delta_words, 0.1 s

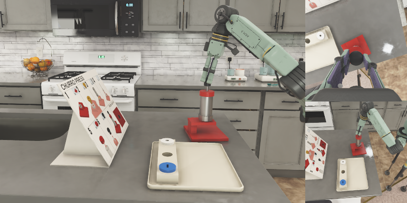R 226 153 1089, -21 97 8, 38 0 93, 37. Base. Camera 400, 0 23 97, 100 -1 0

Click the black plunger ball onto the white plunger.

R left 2 down 11 tipaway 0 close 9 B500500500
